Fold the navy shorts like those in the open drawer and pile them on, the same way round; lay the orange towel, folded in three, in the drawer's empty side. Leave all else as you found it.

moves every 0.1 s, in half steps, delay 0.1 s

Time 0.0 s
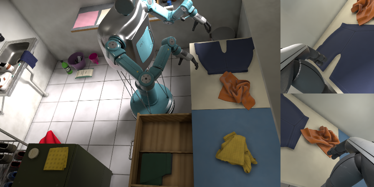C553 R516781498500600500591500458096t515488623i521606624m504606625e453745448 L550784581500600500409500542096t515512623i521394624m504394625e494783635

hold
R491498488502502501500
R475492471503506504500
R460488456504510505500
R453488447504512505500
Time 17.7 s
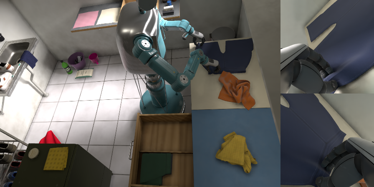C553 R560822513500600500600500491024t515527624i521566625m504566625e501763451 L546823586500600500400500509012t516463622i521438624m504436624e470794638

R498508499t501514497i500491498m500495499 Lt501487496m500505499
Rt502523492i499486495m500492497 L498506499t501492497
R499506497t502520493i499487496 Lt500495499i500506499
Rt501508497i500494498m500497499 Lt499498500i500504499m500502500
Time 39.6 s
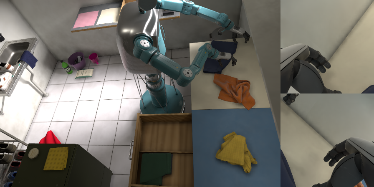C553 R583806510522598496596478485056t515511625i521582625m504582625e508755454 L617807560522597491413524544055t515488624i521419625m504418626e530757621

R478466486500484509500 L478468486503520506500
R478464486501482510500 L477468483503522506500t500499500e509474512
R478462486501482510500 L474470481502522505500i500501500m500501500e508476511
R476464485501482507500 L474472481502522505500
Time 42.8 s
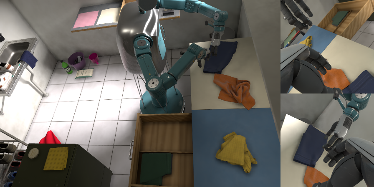C553 R539761483501600500562500579050t515514625i521579625m504580625e470724419 L563780520500600500529500596044t515483624i521423625m504423626e536740601

R503524499e504530500 L500524500e498544495
R503540499501500503500e507552499 L500538500e498566495
R502550501e507560499 L501548498e501572494
R500554500e505560498 L502556501e503574495
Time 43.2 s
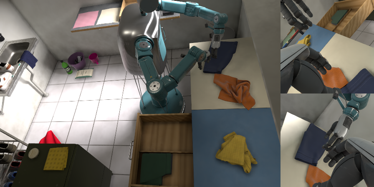C553 R539768483500600500562500579050t515514625i521579625m504580625e471730419 L563786519500600500529500596044t515483624i521423625m504423626e536748600

R500548500e504556497 L502548501e504566497
R500542500e504550497 L500542500e505560498
R500540500e504548497 L500538500e507556499
R500542500e504548497 L500542500e507558499
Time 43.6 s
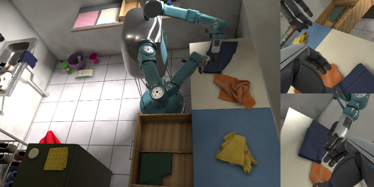C553 R539779483500600500562500579050t515514625i521579625m504580625e472745418 L563798519500600500529500596044t515483624i521423625m504423626e537766600

R500542500e504548497 L500544500e507558499
R500540500e504546497 L498542499e507558499
R500538500e504546497 L500536500e508556498
R498536499e504546497 L500534500e508556498
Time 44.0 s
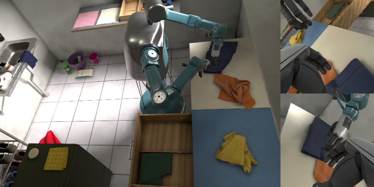C553 R539788483500600500562500579050t515514625i521579625m504580625e473755418 L563806519500600500529500596044t515483624i521423625m504423626e538778600

R497528501e506546497 L500528500e511552497
R497514501e505534498 L498514499e506536497
hold
R500498500499500497500
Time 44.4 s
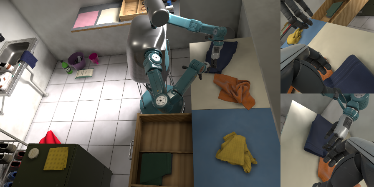C553 R539791483500600500562500579050t515514625i521579625m504580625e474761417 L563810519500600500529500596044t515483624i521423625m504423626e540786599

hold
hold
L500504500
L499510502
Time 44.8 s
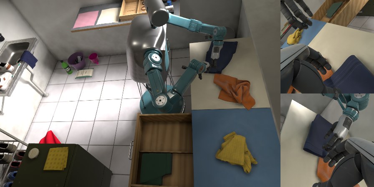C553 R539791483501600500562500578050t515514625i521579625m504580625e473761417 L563810519500600500529500596044t515483624i521423625m504423626e540786599

L499518502
R500502500 L499524502
L499526502
L499526502
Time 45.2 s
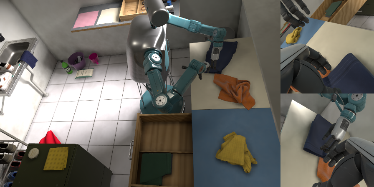C553 R539791483501600500562500578050t515514625i521579625m504580625e473761417 L563814520500600500529500596044t515483624i521423625m504423626e539787599

L499522502
L499514502
hold
hold
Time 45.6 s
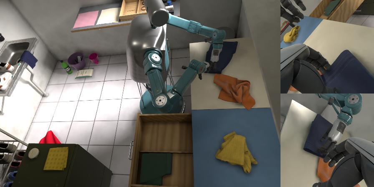C553 R539791483501600500562500579050t515514625i521579625m504580625e473761417 L563818520500600500529500596044t515483624i521423625m504423626e538789600

hold
L501502498
L501504498
L499506497
L498506499
L500506500
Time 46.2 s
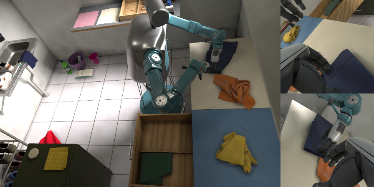C553 R539791483501600500562500578050t515514625i521579625m504580625e473761417 L563818520500600500529500596044t515483624i521423625m504423626e538790600

L500508500
L500508500
L500508500
L500508500
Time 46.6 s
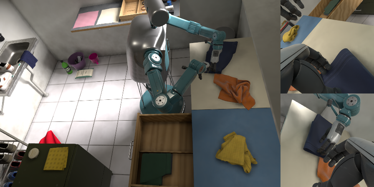C553 R539791483501600500562500578050t515514625i521579625m504580625e473761417 L563820520500600500529500596044t515483624i521423625m504423626e537790600

L500508500
L500508500
L500508500
L500508500
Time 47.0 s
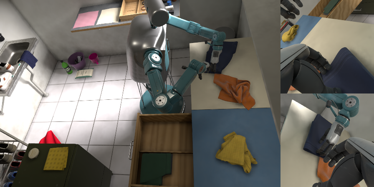C553 R539791483501600500562500578050t515514625i521579625m504580625e473761417 L563821520500600500529500596044t515483624i521424625m504423626e537791600

L502508501
L502508501
L500500500500500500500
hold
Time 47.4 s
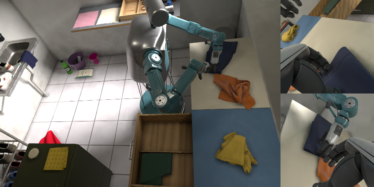C553 R539791483501600500562500578050t515514625i521579625m504580625e473761417 L563822520500600500529500596044t515483624i521424625m504424625e537791600

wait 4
Lm501500500
L502504501
hold
L500506500
hold
L499506502m499500500
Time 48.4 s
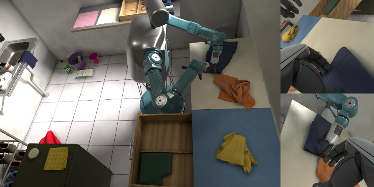C553 R539791483501600500562500578050t515514625i521579625m504580625e473761417 L563822520500600499529501596044t515483624i521424625m505424625e537791600

hold
L500508500t500491499i500505500m500502500
Lt501483497i500511498m500505499
Lt501478495i500514497m500507498
Lt501481495i500514497m500508499
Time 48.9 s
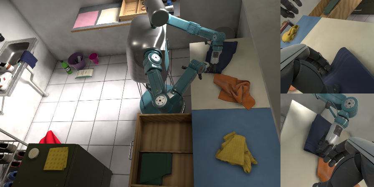C553 R539791483501600500562500578050t515514625i521579625m504580625e473761417 L563822519500600499529501596024t516469622i521432624m504429624e537792600

L501506503t501491498i500508499
Lt500500501i500502500
L501506503t499505502i500500501m500501501
L501508503t499506502i500499501
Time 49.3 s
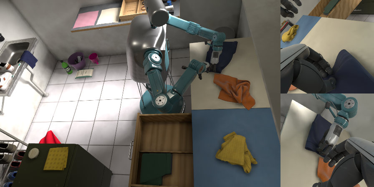C553 R539791483501600500562500579050t515514625i521579625m504580625e473761417 L563822519500600499529501596011t516462621i521438623m504434623e537792600

Lt499506502i500498501m500500501
Lt500505502m500500501
Lt500506502i500496501m500499501
Lt500508502i500494502m500497502
Lt500509501i500492501m500496501
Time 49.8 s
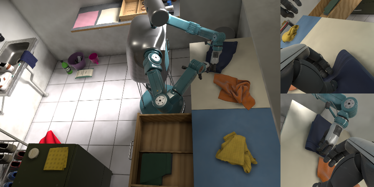C553 R539791483501600500562500578050t515514625i521579625m504580625e473761417 L563822519500600499530501596018t516468623i521437624m504434624e537792600

Lt499508501i500492501m500495501
Lt500507501i500493501m500495501
L500508500t500504501i500496502m500498502
Lt500500501i500497501m500497501
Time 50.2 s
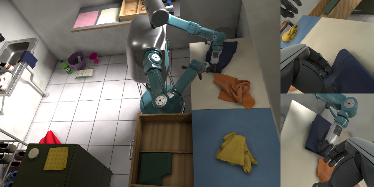C553 R539791483501600500562500579050t515514625i521579625m504580625e473761417 L563822520500600499529501596028t515475624i521432625m504432624e537792600

Lt500494499i500501500m500500501
Lt501488498i500505499m500502500
L502508501t501487497i500507499m500503500
Lt501483495i500511497m500505499
L501506503t501482493i500513496m500506498
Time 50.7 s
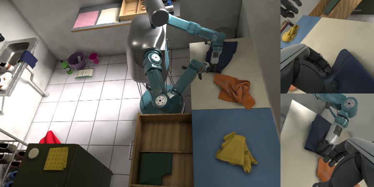C553 R539791483501600500562500578050t515514625i521579625m504580625e473761417 L563822519500600499529501596017t516467623i521435625m504434624e537792600

Lt501485494i500511496m500506498
L499506502t501487495i499510497m500506499
Lt502487495i499511496
L500508500m500504499
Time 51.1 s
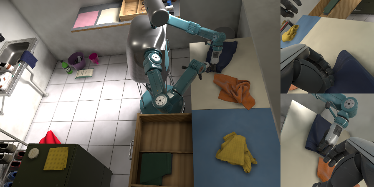C553 R539791483501600500562500579050t515514625i521579625m504580625e473761417 L563823520500600499529501596000t516455620i521442623m504440623e537792600

L502508501t501491497i500509498m500503500
Lt501493498i500508498
hold
Lt501489496i500511497m500503500
hold
Lt502484493i499514495m500505499
L499508502t502478489i498518492m500507497
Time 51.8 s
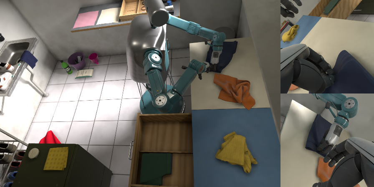C553 R539791483501600500562500578050t515514625i521579625m504580625e473761417 L563822519500600499529501596000t516455621i521443624m504444623e537792600

Lt503474486i498521491m500508497
L501508503t504471483i499523489m501509496
Lt505470482i500525488
Lt505470482m501509496
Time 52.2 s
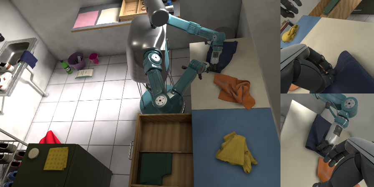C553 R539791483501600500562500578050t515514625i521579625m504580625e473761417 L563822519500600499529501596000t516454621i523444624m504446623e537792600

hold
L502506501t506470482i498524488m500510496
Lm500510495
L502508501t506469482m500511495
Lt506469481i498524487
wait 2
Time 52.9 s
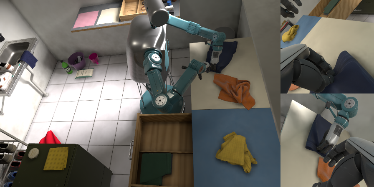C553 R539791483501600500562500579050t515514625i521579625m504580625e473761417 L563822519500600499529501596000t514454621i521444624m504446624e537792600

L502496501t506469481i498525487
L503490504
L503484504
L500478504t506468481
L501474503
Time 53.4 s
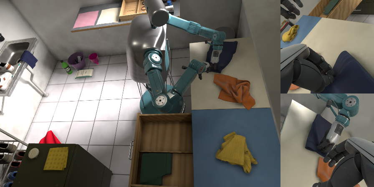C553 R539791483501600500562500579050t515514625i521579625m504580625e473761417 L563820520500600500529500596000t514454621i522445625m504446624e537790600

L503474504
L503474504502500501500m501512494
L501474503
L501478503
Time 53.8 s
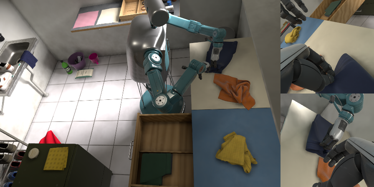C553 R539791483501600500562500578050t515514625i521579625m504580625e473761417 L563814521500600500529500596000t514454622i522445625m503446624e539788600

L501480503
L501488503
hold
hold
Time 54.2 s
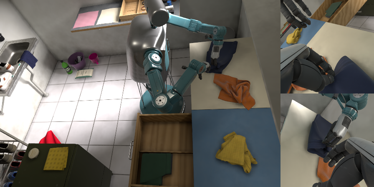C553 R539791483501600500562500578050t515514625i521579625m504580625e473761417 L563811522500600501529500596000t514453622i522445625m503446624e539787600

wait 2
L499506497
L499512497
L499518497
L499520497
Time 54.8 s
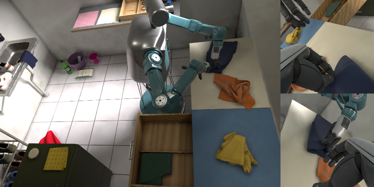C553 R539791483501600500562500578050t515514625i521579625m504580625e473761417 L563813521500600501529500596000t514453622i522445625m503446624e539788600

L497520496
L497520496
L497520496
L500520496
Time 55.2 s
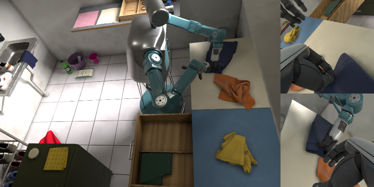C553 R539791483501600500562500578050t515514625i521579625m504580625e473761417 L563817520500600501529499596000t514453622i522445625m503446624e538789600

L500518496498500499500
L499514497
L498508499t504477488i498519491m502508496
Lt502496498i499507497m502501499
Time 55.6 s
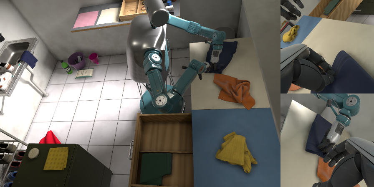C553 R539791483501600500562500579050t515514625i521579625m504580625e473761417 L563820520500600500529500596000t514454622i522445625m503446624e537791600

L499500497t501510502i500497500m501496501
L499500497503500499500t501512503i501497501
L499500497t501516503i500492501m500493501
Lt500508502i500496501m500496501
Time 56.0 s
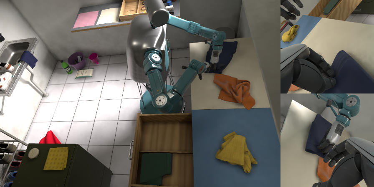C553 R539791483501600500562500578050t515514625i521579625m504580625e473761417 L562820519500600501529499596008t515465624i521441625m504441625e537791599

L501500498t500507500i500494500m500494500
L499500497503500499500t500500499i500499500m500499500
Lt500505499i500494500m500494500
L499500497t500501500i500499500m500498500
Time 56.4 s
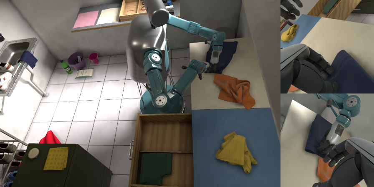C553 R539791483501600500562500578050t515514625i521579625m504580625e473761417 L562820519501600502529498596017t515470624i521437625m504437625e537790599

L501500498503500499500t500507500i500493500m500493500
L499500497t500502500i500498500m500498500
Lt500507500i500493500m500493500
Lt500502500i500498500m500498500
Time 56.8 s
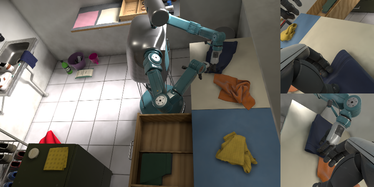C553 R539791483501600500562500578050t515514625i521579625m504580625e473761417 L562820518501600504529496595029t515475624i521431626m504431625e537790598

L499500497503500499500t500507500i500493500m500494500
Lt500502500i500498500m500499500
L499500497t500507500i500493500m500493500
Lt500502500i500499500m500498500
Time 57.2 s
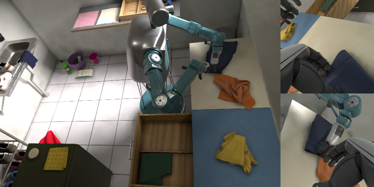C553 R539791483501600500562500578050t515514625i521579625m504580625e473761417 L562820518502600505529495595039t515480624i521426626m504426625e537789597

L499500497t500507500i500494500m500493500
L499500497503500499500t500506500i500495500m500495500e506490501
Lm500495500e507488504
hold
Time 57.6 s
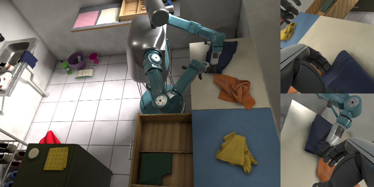C553 R539791483501600500562500578050t515514625i521579625m504580625e473761417 L562820518502600506529494595052t515487624i521420626m504420625e538788597

hold
hold
L498496499
L495490497
L492488493
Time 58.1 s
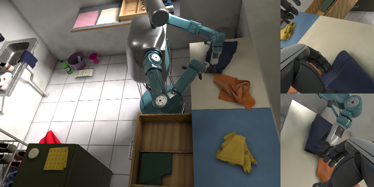C553 R539791483501600500562500578050t515514625i521579625m504580625e473761417 L562820518502600506529494595054t515488624i521419626m504419625e538788597

L490492493499500502500
L489498494
L488502496
L488506498
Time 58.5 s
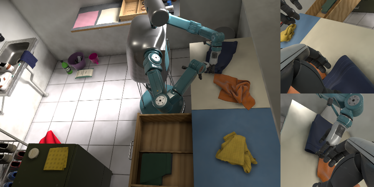C553 R539791483501600500562500578050t515514625i521579625m504580625e473761417 L559818516501600506529494595054t515488624i521419626m504419625e538788597

L488506498
L492504498
hold
hold
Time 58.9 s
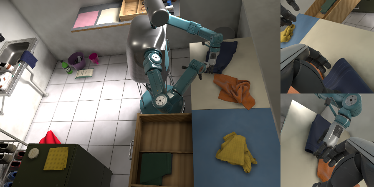C553 R539791483501600500562500578050t515514625i521579625m504580625e473761417 L558819516501600506529494595054t515488624i521419626m504419625e538789597

hold
L500504500
L500506500501502498500
L500508500
L500506500
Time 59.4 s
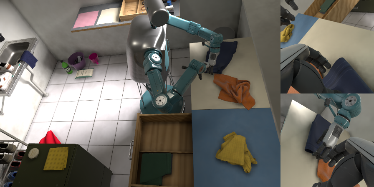C553 R539791483501600500562500578050t515514625i521579625m504580625e473761417 L558820516502600506530494595054t515488624i521419626m504419625e538789597

L500508500
L502508501
L500506500
L500506500
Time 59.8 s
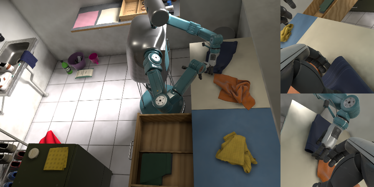C553 R539791483501600500562500578050t515514625i521579625m504580625e473761417 L558822516502600506530494595054t515488624i521419626m504419625e537790597

L500506500
L500508500
L500508500
L500500500t501500500
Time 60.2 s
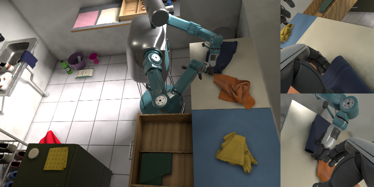C553 R539791483501600500562500579050t515514625i521579625m504580625e473761417 L558823516502600505530494595053t515488624i521420625m504419625e537790597

Li499499500
L500500500500500500500i499499500
hold
Li500499500
hold
Lt500499500
L500502500
hold
L500504500
Lt500498500i500502500m500502500
L501504503t500494500i500503500
L502504505t501487499i500508499m500504499
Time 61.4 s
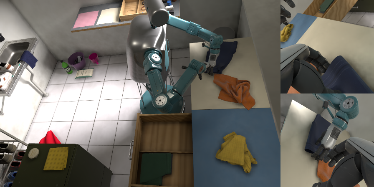C553 R539791483501600500562500578050t515514625i521579625m504580625e473761417 L558823516502600505530494595053t515487624i521419625m504420625e537790597

L502504508t502476496i500515498m500508498
Lt502474494i500518497m500510498
L502502505t502475492i500517496m500511498
L502502505t501488497i500510498m500508499
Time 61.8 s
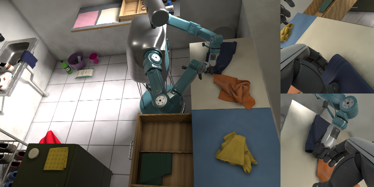C553 R539791483501600500562500579050t515514625i521579625m504580625e473761417 L558823517502600505530494595019t516465621i521434623m504428624e537790598

L502502505t500499501i500503500m500505500
L502502505t499504503
L502504505t499507503i500497501m500500501
L502504505t499511504i500496502m500499502
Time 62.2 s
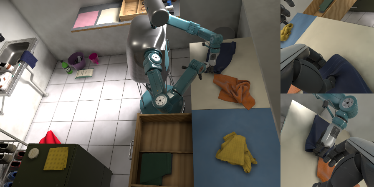C553 R539791483501600500562500578050t515514625i521579625m504580625e473761417 L558823518502600505530494595009t517460620i521438623m504434624e537791599

L502504505t499514503i500494502m500498501
L503504506t499510503i500497502m500500501
L503506506t499508502m500501501
L503506506t499506502
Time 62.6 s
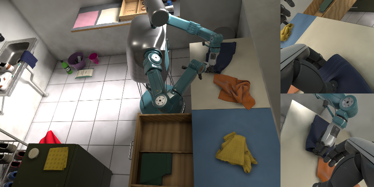C553 R539791483501600500562500578050t515514625i521579625m504580625e473761417 L559823519502600505530495595021t516470623i521434625m504432625e537791600

Lt499506501m500502500
Lt499505501i501499500
Li501498500
Lt500505501
hold
